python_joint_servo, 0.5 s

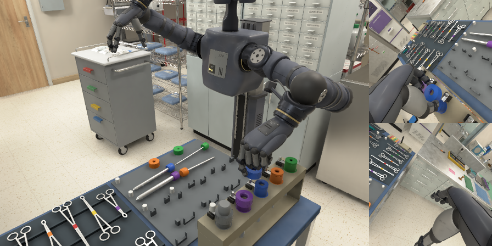R joints 120 14 -79 81 82 -98 67, 540 6 393, 0 0 -100, 100 0 0, 96, tips 15 -12 123, 21 106 124, 4 106 125, -13 107 122, -28 104 102. L joints 34 80 -9 79 91 -78 -22, 499 583 186, 1 0 -100, -97 22 -1, 19, tips 14 -25 124, 16 -72 125, 7 -45 63, -11 -43 55, -22 -42 51. Torso joints 653. Base. Camera 924 927 590, -49 -74 -46, -83 56 -3
right.servo_j([2.102, 0.238, -1.384, 1.421, 1.437, -1.711, 1.164])
right.gripper.move(0.096)
right.move_thumb(0.015, -0.012, 0.123)
right.move_index(0.021, 0.106, 0.124)
right.move_middle(0.004, 0.106, 0.125)
right.move_ring(-0.013, 0.107, 0.122)
right.move_little(-0.028, 0.104, 0.102)
left.servo_j([0.595, 1.403, -0.166, 1.372, 1.582, -1.359, -0.382])
left.gripper.move(0.019)
left.move_thumb(0.014, -0.025, 0.124)
left.move_index(0.016, -0.072, 0.125)
left.move_middle(0.007, -0.045, 0.063)
left.move_ring(-0.011, -0.043, 0.055)
left.move_little(-0.022, -0.042, 0.051)
torso.move(0.653)
base.move(0.000, 0.000, 0.000)

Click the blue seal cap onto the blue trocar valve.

right.servo_j([2.104, 0.237, -1.383, 1.419, 1.438, -1.713, 1.162])
left.servo_j([0.484, 1.458, -0.130, 1.330, 1.662, -1.303, -0.452])
left.gripper.move(0.003)
left.move_thumb(0.015, -0.046, 0.117)
left.move_index(0.018, -0.050, 0.119)
left.move_little(-0.022, -0.042, 0.050)
torso.move(0.652)
